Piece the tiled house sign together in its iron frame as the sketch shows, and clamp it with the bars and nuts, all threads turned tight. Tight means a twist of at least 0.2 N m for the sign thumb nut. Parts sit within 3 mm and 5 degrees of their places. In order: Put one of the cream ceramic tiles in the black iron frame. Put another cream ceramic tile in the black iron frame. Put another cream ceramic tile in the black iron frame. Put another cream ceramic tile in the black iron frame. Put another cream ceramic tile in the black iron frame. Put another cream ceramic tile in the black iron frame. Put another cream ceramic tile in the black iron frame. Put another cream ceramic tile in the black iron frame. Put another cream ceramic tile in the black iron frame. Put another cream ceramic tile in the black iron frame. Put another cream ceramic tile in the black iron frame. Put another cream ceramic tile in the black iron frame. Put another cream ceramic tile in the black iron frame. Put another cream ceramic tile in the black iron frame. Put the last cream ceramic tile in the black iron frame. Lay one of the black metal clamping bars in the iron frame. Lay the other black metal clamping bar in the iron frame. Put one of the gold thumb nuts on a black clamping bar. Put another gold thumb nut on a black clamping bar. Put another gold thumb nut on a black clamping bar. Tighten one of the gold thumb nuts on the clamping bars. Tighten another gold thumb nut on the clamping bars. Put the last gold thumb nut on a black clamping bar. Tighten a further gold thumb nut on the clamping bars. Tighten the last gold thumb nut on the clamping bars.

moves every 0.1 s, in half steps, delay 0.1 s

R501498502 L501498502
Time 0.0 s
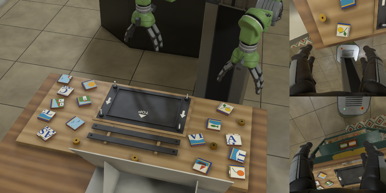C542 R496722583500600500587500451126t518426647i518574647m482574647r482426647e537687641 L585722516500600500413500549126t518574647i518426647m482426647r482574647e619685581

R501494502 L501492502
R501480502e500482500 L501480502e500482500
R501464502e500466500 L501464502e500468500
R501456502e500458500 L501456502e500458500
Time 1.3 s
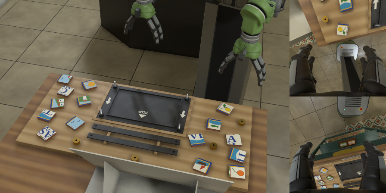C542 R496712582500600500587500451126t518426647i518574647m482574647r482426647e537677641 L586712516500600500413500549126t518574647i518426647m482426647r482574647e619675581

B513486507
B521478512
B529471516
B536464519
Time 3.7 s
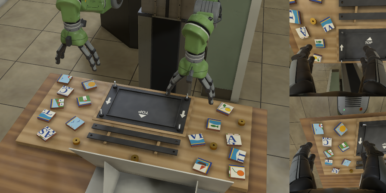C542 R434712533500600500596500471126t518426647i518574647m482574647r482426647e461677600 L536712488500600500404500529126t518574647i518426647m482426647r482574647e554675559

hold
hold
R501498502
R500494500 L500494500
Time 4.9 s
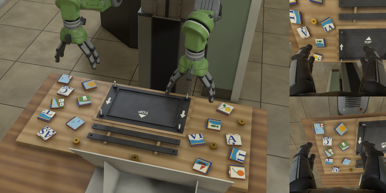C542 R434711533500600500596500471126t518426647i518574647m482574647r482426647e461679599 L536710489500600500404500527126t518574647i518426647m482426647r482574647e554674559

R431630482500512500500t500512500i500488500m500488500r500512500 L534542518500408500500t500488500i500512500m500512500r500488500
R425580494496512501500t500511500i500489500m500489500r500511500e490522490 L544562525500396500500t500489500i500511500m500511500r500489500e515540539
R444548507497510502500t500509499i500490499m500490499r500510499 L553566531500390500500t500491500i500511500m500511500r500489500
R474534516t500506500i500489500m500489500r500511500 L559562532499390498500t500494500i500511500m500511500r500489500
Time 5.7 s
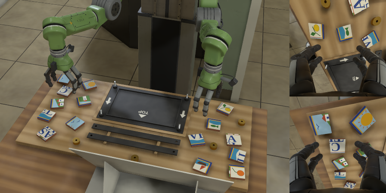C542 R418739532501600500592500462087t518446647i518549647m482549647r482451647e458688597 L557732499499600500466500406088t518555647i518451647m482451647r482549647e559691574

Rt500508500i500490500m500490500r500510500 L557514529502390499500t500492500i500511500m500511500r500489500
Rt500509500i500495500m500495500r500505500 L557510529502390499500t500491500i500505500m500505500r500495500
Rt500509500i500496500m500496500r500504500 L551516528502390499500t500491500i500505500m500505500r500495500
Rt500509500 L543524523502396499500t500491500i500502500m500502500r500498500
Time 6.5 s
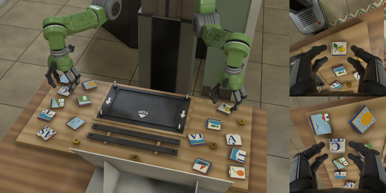C542 R418739532500600500592500462054t518461646i518531646m482531646r482469646e458688597 L574739507500600500582500443055t518540646i518469646m482469646r482531646e559698579

Rt500502501i500507501m500507501r500493501 Lt500498500i500494501m500494501r500506501
hold
Rt500498501
hold
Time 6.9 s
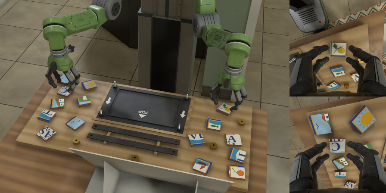C542 R418739532500600500592500462055t518464647i518535647m482535647r482465647e458688597 L574739507500600500583500444055t518536646i518466647m482466647r482534647e559698579

Ri500501500m500501500r500499500
R500498503 L500498503
hold
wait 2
R502516503 L501516502
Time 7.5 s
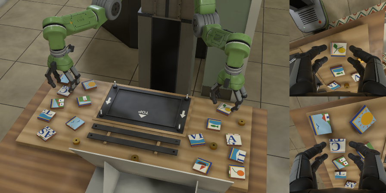C542 R418738532500600500592500462057t518463647i518537647m482537647r482463647e458688597 L574739507500600500583500444056t518536646i518464647m482464647r482536647e559698579

R501532504 L500532500499502498500
R500534503 L500534500
R498526501 L500524500
R501514502 L501514502
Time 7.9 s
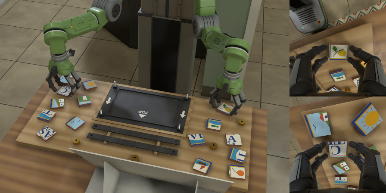C542 R418745532500600500592500462057t518463647i518537647m482537647r482463647e458690597 L574745507500600500582500443056t518536646i518464647m482464647r482536647e559701580

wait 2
Li500499500m500499500
R501502502t500503500i500497500m500497500r500503500
Rt500505500i500495500m500495500r500505500
R500502503500498500500t500505500 Lr500501500
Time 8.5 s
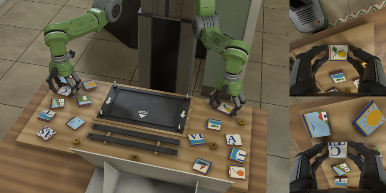C542 R418745532500600500592500462056t518465647i518536646m482536647r482463646e458690597 L574745507500600500582500443057t518536646i518464646m482464646r482536647e559701580

R500502503t500505500i500495500m500495500r500505500
Rt500501500i500499500m500499500r500501500
Rt500505499i500493499m500493499r500507499
R501498502t500511497i500484497m500485497r500515497 Li500499501r500501500
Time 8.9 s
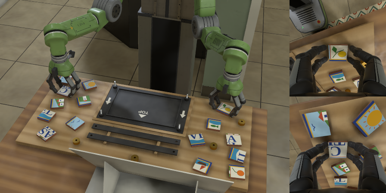C542 R418745532500600500593500462049t518469647i518533647m482532647r482467646e458690597 L574745507500600500582500443057t518536646i518464646m482464646r482536647e559701580

R501478502500502500500t500516495i500477494m500477494r500522494 Lm500499501
R503456500t500515496i500480495m500480495r500519495
R522460497500498500500t500513497i500482495m500482495r500517496
R545474491t500512497m500483495r500516496 Lm500498500
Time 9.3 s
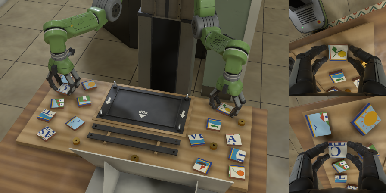C542 R419740532500600499592500462045t518470646i518531646m482530646r482470646e459688598 L574745507500600500582500443057t518536646i518464647m482464647r482537647e559701580

R572480481502496499500t500511497i500484496m500484496r500515497 Li500498500
R594476474500496500500i500485496m500485496r500514497
R610476469500494500500t500510497
R619478468
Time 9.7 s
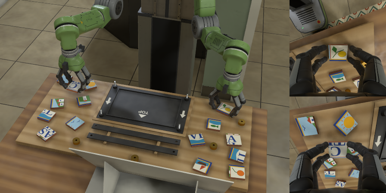C542 R435735528499600500593501465045t518470646i518531646m482530646r482469646e462688598 L574745507500600500582500443057t518536646i518464647m482463647r482537647e559701580

R622482469500496497500
R622486469499494498500t500512497i500484496m500484496r500516496 L500502503
R624492467499494498500t500514497i500482496m500482495r500518496
R622500466i500481495m500481495r500518495
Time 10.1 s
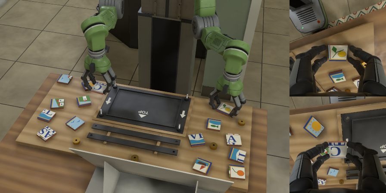C542 R461732520499600500595501468045t518470646i518531646m482530646r482469646e465688594 L574745507500600500582500443057t518536646i518464646m482463647r482537647e559701580

R622506466500496497500
R624512467500494497500t500513497i500482496m500482496r500517496 Lm500500501
R624518467498494497500t500512497i500483496m500483496r500516496
R619522468498496497500t500511497i500484496m500484496r500515496 Li500498501
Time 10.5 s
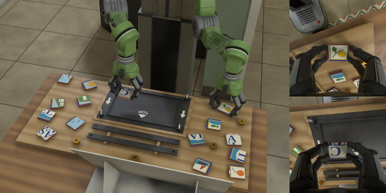C542 R487734513499600501596502471045t518470646i518531646m482530646r482469646e471689584 L574745507500600500582500443057t518536646i518463646m482463647r482537647e559701580

R604520471498496497500i500485496m500485496r500514497
R589518477499494498500
R560514485 Li500499500
R535508490498498497500 Lm500500499
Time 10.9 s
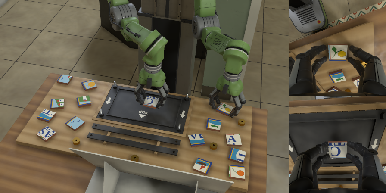C542 R507739507499600501597502475045t518470646i518531646m482530646r482469646e478689576 L574745507500600500582500443058t518536646i518463647m482463647r482537647e559701580

R512502496
R503498500 Li500501500
Lm500501500
hold
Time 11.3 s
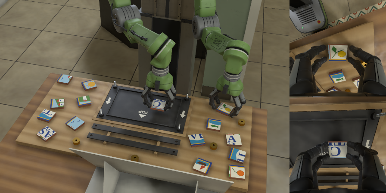C542 R510739506500600500597500475045t518470646i518531646m482530646r482469646e479690576 L574745507500600500582500443058t518536646i518463646m482463646r482537647e559701580

Lr500499500
hold
hold
R498500501
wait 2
Li500501500
hold
R500502503
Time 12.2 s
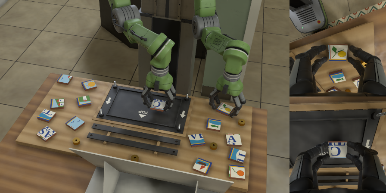C542 R510739506500600500597500475045t518470646i518531646m482530646r482469646e479690576 L574745507500600500582500443058t518536646i518463646m482464646r482537647e559701580

R497510502500498500500 Li500502501
R497520502500496500500
R498524504
R500520503
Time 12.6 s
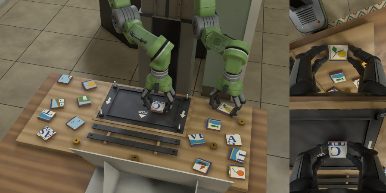C542 R510743506500600500597500477045t518470646i518531646m482530646r482469646e479691576 L574745507500600500582500443057t518536646i518463647m482464646r482536647e559701580

hold
hold
hold
Rt500506499i500492499m500492499r500507499 Lt500495500i500506500m500505500r500495500
Rt500499500i500499500m500499500r500501500 L501502504500498500500i500505500
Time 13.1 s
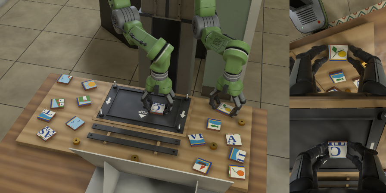C542 R510744507500600500597500477045t518470646i518531646m482530646r482469646e478692576 L574745507500600500582500443057t518536646i518463647m482464646r482536647e559701580

Ri500501500m500501500r500499500 Lm500505500r500495500
Rt500499500i500502500m500502500r500499500 L501502502t500496500i500505500m500504500r500496500
Rt500499500i500502500m500502500r500498500 Lt500498500i500504499
R498498501t500497500i500503500m500503500r500497500 L500498503499502498500t500492498i500513497m500512497r500488497
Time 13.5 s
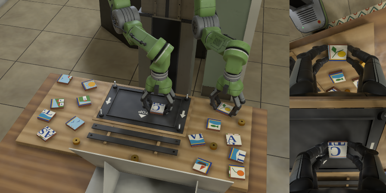C542 R510744507500600500597500477049t518468647i518533646m482532646r482467646e478692576 L574745507500600500583500444049t518531646i518466647m482468647r482532647e559701580

R498482501t500496500i500504500m500504500r500496500 L500478503t500487497i500520495m500521495r500480495
R496464501500498500500t500497500 L497458502500496500500t500486496i500521494m500523493r500478493
R477464494500488500500i500502500 L480458502500468500500i500520495m500522494r500479494
R452478487500478500500 L457470501500438500500i500519495m500520494e500490497
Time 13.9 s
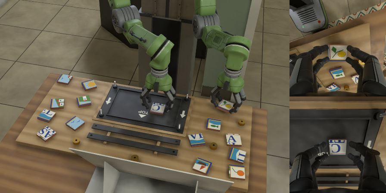C542 R508739506500600500598500480056t518464647i518536646m482536646r482464646e478690576 L573739507500600500587500451045t518530646i518469646m482470646r482530646e559699580

R421480477500470500500e489492495 L429474496500416500500i500518496m500520495r500480495e502484499
R398476469500464500500t500499500e485500493 L409472493500402500500t500488497e501476494
R379476463500462500500 L393480494500396500500
R370476461501462502500 L388488493498396501500
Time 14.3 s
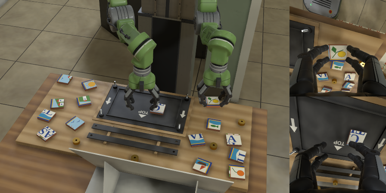C542 R488735499501600500600499505057t518464647i518536646m482536646r482464646e472688573 L555734505501600500599499516045t518530646i518469646m482470646r482530646e559696578

R368480461501462502500 L383502494500396503500i500517496m500519495r500481495
R369484460500462503500e458458468 L385512492500396503500
R369492460498464501500 L399520495500396503500i500516496m500518495r500482495
R368498461498464501500 L416522495500400503500t500489497
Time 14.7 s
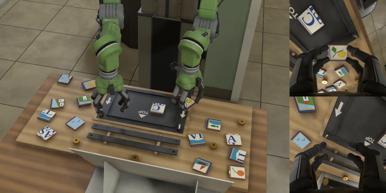C542 R460732490501600500595499532057t518463647i518536646m482536646r482464646e463681567 L531737503501600500560499580045t518530646i518469646m482470646r482530646e556702571

R368504461498462501500 L443518498500426503500
R368510461500462503500 L467510498498454501500
R369516460500462503500 L486504500498480501500
R372520460498462501500 L497500502500494503500
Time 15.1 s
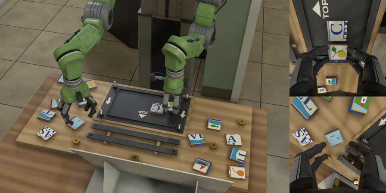C542 R432734482501600501582499557057t518463647i518536646m482536646r482464646e451675556 L523740503501600500525500597045t518530646i518469646m482470646r482530646e554704568

R387518464497462502500
R406516470497464502500
R437512480497474502500
R464506491497484502500
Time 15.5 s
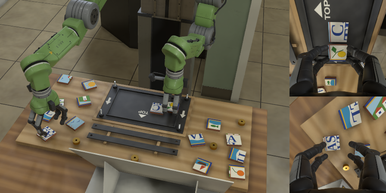C542 R412738475501600501566499575057t518463647i518536646m482536646r482464646e440667546 L523740503500600500525500597045t518530646i518469646m482470646r482530646e554705568

R486502498
R500498500498498501500
hold
hold
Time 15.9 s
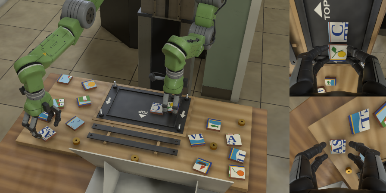C542 R410739475500600500564500577057t518463647i518536646m482536646r482464646e439667546 L523740503500600500525500597045t518530646i518469646m482470646r482530646e554705568

hold
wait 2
R504498502
hold
L501498502
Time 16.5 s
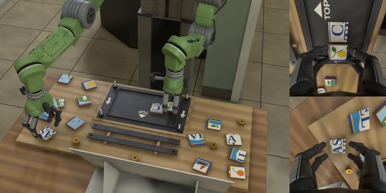C542 R410739475500600500564500577057t518463647i518536646m482536646r482464646e439667546 L523740503500600500525500597045t518530646i518469646m482470646r482530646e554705568

hold
hold
R501516502 L501506502500502500500
R502532503500498500500 L500512500
R502534503 L500514500
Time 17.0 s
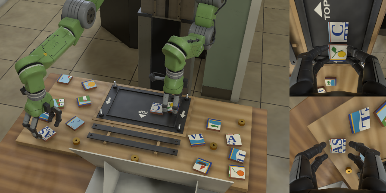C542 R410741475500600501564500577057t518463647i518536646m482536646r482464646e439668545 L523741503500600500526500597045t518530646i518469646m482470646r482530646e554705568

R501524502 L501512502
R502512503 L500506503
L498502504
L497502502
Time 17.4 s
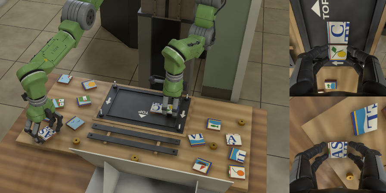C542 R410745475500600500563500577057t518463647i518536646m482536646r482464646e439668545 L523743503500600500526500597045t518530646i518469646m482470646r482530646e554705569

Rr500500501 L498506501
Ri500501501m500501501 L501506502
L501506502
Rm500501501
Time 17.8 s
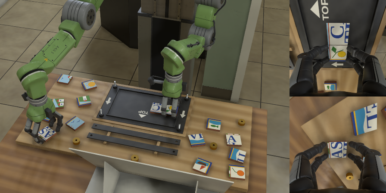C542 R410745475500600500563500577057t518463647i518536646m482536646r482464647e439668545 L522744503500600500526500597045t518530646i518469646m482470646r482530646e554706569

R502504503
Lt500488497i500517496m500519495r500481495
Rm500502500r500499500
Rt500503500i500497500m500497500r500503500 Lt500491498i500513498m500515497r500485497
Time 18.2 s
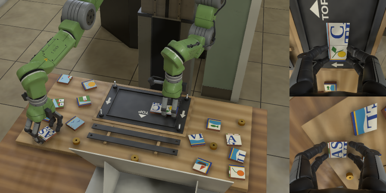C542 R410745475500600500563500577057t518463647i518536647m482536647r482464647e439668545 L522744503500600500526500597045t518530646i518469646m482470646r482530646e554706569

Rt500505500i500495500m500495500r500505500 Lt500497499i500504499m500505499r500495499
Lt500501500i500499500m500499500r500501500
Rt500505500i500495500m500495500r500505500 Lt500501500i500499500m500499500r500501500
Rt500502500i500497500m500497500r500503500 Lt500502500i500498500m500498500r500502500
Rt500507499i500490498m500490498r500510498 Lt500502500i500498500m500498500r500502500
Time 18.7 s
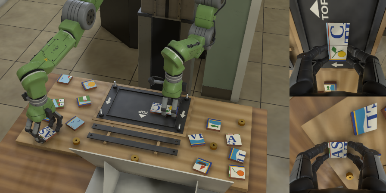C542 R410745475500600500563500577049t518469647i518533647m482533647r482467647e439668545 L522744503500600500526500597048t518532646i518467646m482468646r482532646e554706569

R501500504t500512497i500482495m500482495r500518495 L502498499t500504500i500496500m500496500r500504500
R501480504t500516495i500476493m500477493r500523493 L500482500t500503500i500496500
R505458504t500514496i500479494m500479494r500521494 L504464499i500497500
R521456510498496501500i500481495m500481495r500519495 L519464492500498500500i500499500
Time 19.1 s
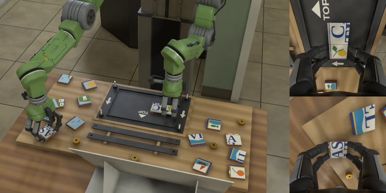C542 R410742475500600500563500577045t518471646i518531646m482530646r482470646e440668546 L522741502500600500526500597056t518535646i518464646m482465646r482536646e554705568

R544472521500492500500t500512497m500482496r500518496 L536472482500496500500
R571478531500488500500i500482496r500517496 L558474467500492500500t500501500
R591476536500486500500t500511497i500483496m500483496 L574470453500490500500
R606478543502484499500r500516496 L588472444499490498500
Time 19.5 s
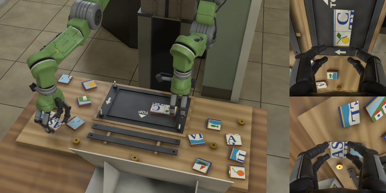C542 R424736480500600499557501582045t518471646i518531646m482531646r482470646e448674554 L533735496500600500521500598057t518536646i518463646m482464646r482536646e555700564

R614478548502484499500m500484496 L594476439499492498500
R616482548502486499500i500484496 L595486436499492498500
R616488548503486500500 L595498436499490498500
R616496548504484499500 L595510436499490498500t500500501
